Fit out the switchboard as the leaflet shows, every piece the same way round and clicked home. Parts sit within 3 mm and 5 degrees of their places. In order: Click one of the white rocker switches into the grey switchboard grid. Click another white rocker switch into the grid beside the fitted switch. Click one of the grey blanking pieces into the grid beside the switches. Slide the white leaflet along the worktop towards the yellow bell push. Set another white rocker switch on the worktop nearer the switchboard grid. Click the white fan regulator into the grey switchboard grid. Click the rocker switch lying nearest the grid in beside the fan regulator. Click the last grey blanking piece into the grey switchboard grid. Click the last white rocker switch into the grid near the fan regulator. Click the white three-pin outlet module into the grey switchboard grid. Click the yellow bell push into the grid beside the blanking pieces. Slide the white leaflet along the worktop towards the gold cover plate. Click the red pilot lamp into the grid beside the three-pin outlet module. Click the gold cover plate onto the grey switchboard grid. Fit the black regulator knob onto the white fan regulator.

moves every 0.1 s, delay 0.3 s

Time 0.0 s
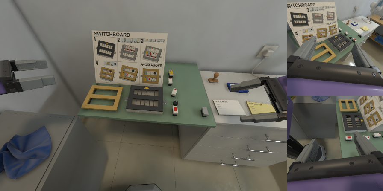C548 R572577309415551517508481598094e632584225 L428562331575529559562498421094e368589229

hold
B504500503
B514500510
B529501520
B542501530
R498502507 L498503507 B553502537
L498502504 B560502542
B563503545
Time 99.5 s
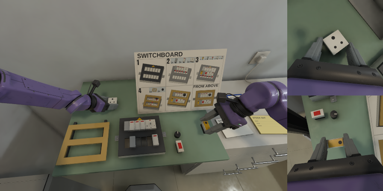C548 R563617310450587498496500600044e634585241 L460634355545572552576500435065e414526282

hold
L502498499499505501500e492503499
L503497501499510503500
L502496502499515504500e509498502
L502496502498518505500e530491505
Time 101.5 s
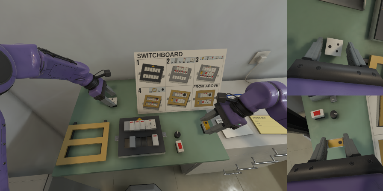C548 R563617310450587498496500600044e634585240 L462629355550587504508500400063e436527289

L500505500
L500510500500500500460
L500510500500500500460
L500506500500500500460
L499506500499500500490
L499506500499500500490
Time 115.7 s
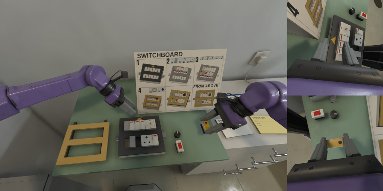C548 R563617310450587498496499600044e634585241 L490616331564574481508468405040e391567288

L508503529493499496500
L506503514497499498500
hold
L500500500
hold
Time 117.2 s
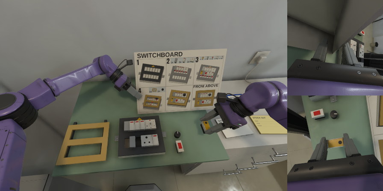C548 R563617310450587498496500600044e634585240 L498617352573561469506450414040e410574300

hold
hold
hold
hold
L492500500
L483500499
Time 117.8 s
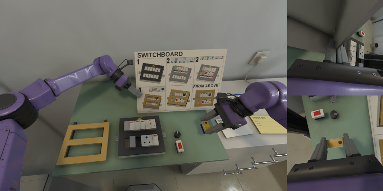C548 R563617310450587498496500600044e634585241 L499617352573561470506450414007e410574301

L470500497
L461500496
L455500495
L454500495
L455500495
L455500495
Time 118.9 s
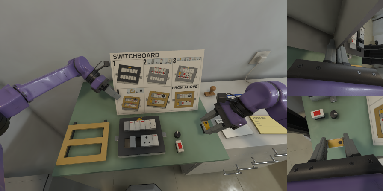C548 R563617310450587498496500600044e634585240 L470617349573561470506450414007e394572291

L455500495
L455500495
L454500496
L454500496
L455500496
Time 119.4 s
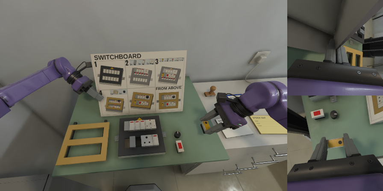C548 R563617310450587498496500600044e634585240 L450617348573561470506450413007e387572284

L455500495
L456500495
L462500496
L471500497
L484500499
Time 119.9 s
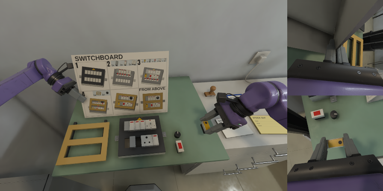C548 R563617310450587498496500600044e634585240 L430617346573561470506450413007e382571280

L493500500500500500528
hold
hold
hold
hold
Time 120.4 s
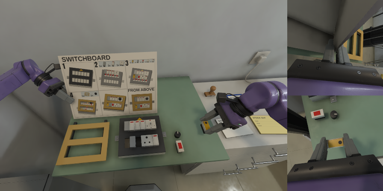C548 R563617310450587498496500600044e634585241 L419617345573561470506450413027e381570278

hold
R483495498 L479500498
R464490496 L461499493501500501500
R447491493500499500500 L459496477505500503500
R440494491 L476492459510501506528
R438498489 L503493449514502509500
R439499489 L524494449517503510500
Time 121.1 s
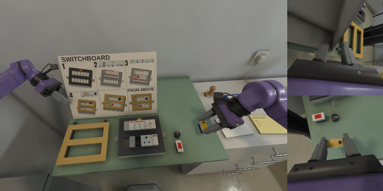C548 R558616310450587498496500600044e633582243 L413617344573562470506451413035e381570278

R440500490 L538497452517503510500
R439500492 L542499454517502510500
R438500492500499501500 L542500453516502510500
R437499491 L540499451516502510500
R437499489 L539497449516502509500
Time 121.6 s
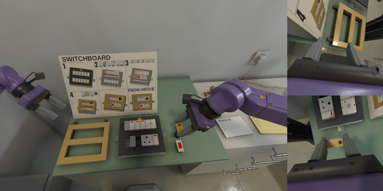C548 R532614306451587498495500600044e629559262 L413615326564575482509470405063e368571252

R437499489500499502500 L537496452515502508500
R437499490 L526497466510501506500
R438501490 L514499483505501503500
R443508492
R452516493
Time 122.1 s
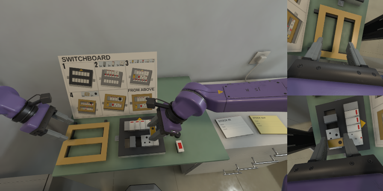C548 R506614303452587497494500600044e610542283 L430615304552585501509495401063e366578228

R469514495
R486508497 L501499499
hold
hold
R500500500
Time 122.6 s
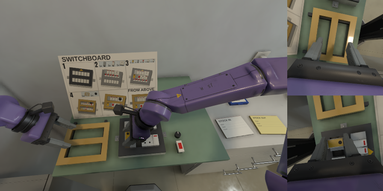C548 R483618299451587496493500600044e588537296 L434614300550587504508500400063e367579224

R499501500500499500500
R499505500
R500510500
R501513500
R500513500
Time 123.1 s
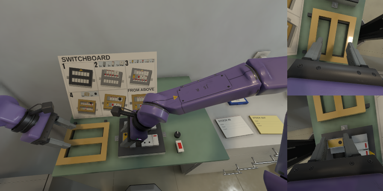C548 R482619299450587496493500600044e586537297 L434614300550587504508500400063e367579224

R500513500
R500513500
R500512500
R500513501
R500513501
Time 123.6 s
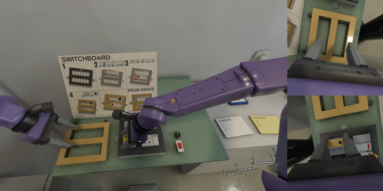C548 R482623299450587496492500600044e584538298 L434614300550587504508500400063e367579224

R500512500
R500511500
hold
R500504501
R500501501
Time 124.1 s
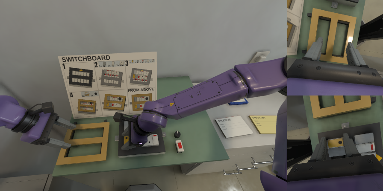C548 R482628299450586496492500600044e583540300 L434614300550587504508500400063e367579225

hold
hold
hold
R500500500500500500500
hold
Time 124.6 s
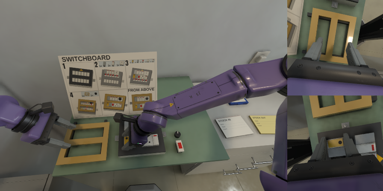C548 R482628299450586496492500600044e583540300 L434614300550587504508500400063e367579225

hold
hold
R500500500500500500512
hold
hold
hold
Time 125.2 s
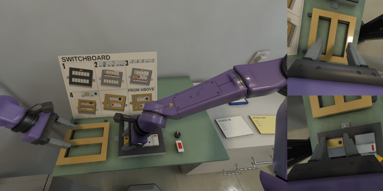C548 R482628299450586496492500600044e583540300 L434614300550587504508500400063e367579224

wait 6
R500483500
R504468501 L504500501
R521467508501502500500 L523501504
R542479515500504500500 L545503507
R558489521500505500500 L562504509
R565492523499505500515 L569504510
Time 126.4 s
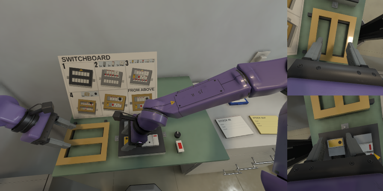C548 R482626299450586496492500600056e585539298 L434614300550587504508500400063e367579224

R565493523500505500500 L570504509
R564493522500505499522 L569504506
R563493522500505499500 L568504503
R563493522500505499511 L569504500e530480568
R564494522499505499500 L570504498
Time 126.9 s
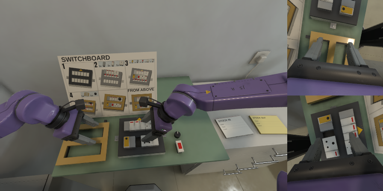C548 R502617306449586499498500600071e609544285 L454616303549587504508500400063e367570246

R564494523499506499500 L570503496
R564493523500506499500 L569503494
R564493523500506499500 L569503492
R564493523500505499500 L569503491
R564494523499505499500 L569503491
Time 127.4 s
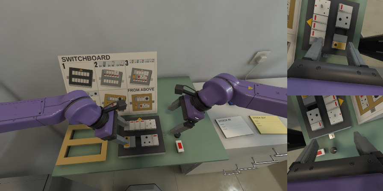C548 R532613317449586504507500600094e627557265 L487618303549587504508500400063e381560275

R564494523499505499500 L569503491
R564494523500506499500 L569503490
R565493523500506499500 L569503490
R561493522500505499500 L565502490
R543496515 L546502493
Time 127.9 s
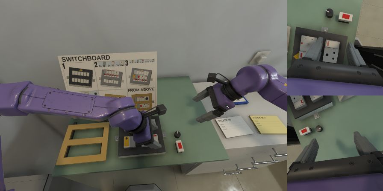C548 R560610326450586508515500599094e633571252 L517619300549587504508500400063e407555296

R522498508500502499500 L523500496
R506500502500501498500
hold
hold
L500515501
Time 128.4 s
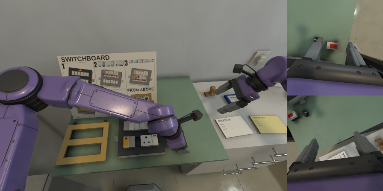C548 R581607334450586511521500598094e633575249 L540621296549587504508500400063e431555303

L500529501500501500500
L499533500
L498525500
L498514500
hold
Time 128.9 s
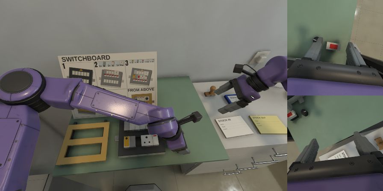C548 R582607334451587511522500598094e634575249 L540624296550587504508500400063e432557304

hold
L500500500500500500460
L500500500500500500460
L499499500500500500460
L499500500500500500490
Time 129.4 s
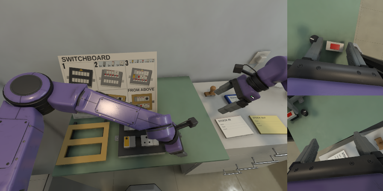C548 R582607334452587511522500598094e634575249 L540631296550587504507500400063e432560305

L500500500500500500490
L500500500500500500490
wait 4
L500480500
L498461500
L490450501
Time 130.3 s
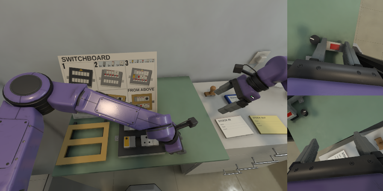C548 R582607334452587511522500598094e634575249 L540631296550587504507500400043e432560305

L479455501
L464471503
L451486504
L444497505
L441500505
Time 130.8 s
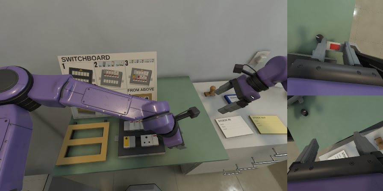C548 R582607334451587511521500598094e634575249 L535616297550586504507500400043e427554303

L441501505
L443502504
L448510504
L456517503
L472516502
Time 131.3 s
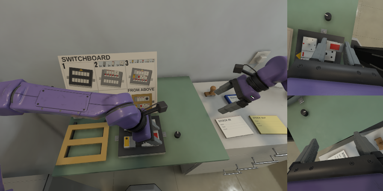C548 R582607334451587511522500598094e634575249 L512613299551586504507500400043e403554294

hold
hold
hold
L500500500
L499501500
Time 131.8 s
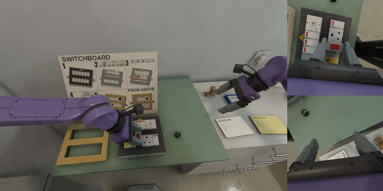C548 R582607334452587511522500598094e634575249 L498618300550586504507500400043e388559284

L499506500
L500511500
L500514500
L500514500
L500513500
